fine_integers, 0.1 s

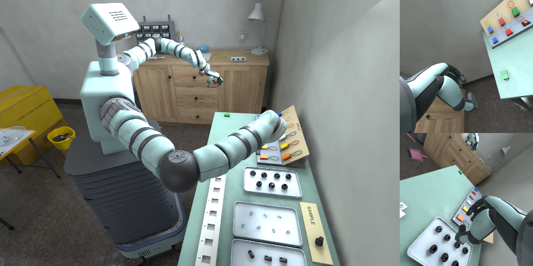R 509 -351 164, 0 0 -100, 49 87 0, 16, tips 14 20 91, 14 60 92, 6 37 63. L 560 203 161, 0 0 -100, -100 2 0, 17, tips 14 -18 90, 14 -60 92, 5 -36 62. Base. Camera 164 -821 688, 21 76 -62, 95 -31 -6
50856,-35100,16374,-8022,-30359,14,1604,1362,1963,9065,1425,5975,9154,563,3680,6254,56011,20320,16090,-21937,22483,63,1705,1364,-1849,9032,1428,-5983,9173,524,-3646,6236,0,0,0

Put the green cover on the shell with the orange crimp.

50367,-35630,16298,-8014,-30323,-8,1599,1363,1939,9075,1436,5937,9137,564,3681,6266,56993,17698,15843,-23798,20473,-48,1688,1442,-1906,9101,1426,-5976,9177,525,-3706,6260,-2,-19,1
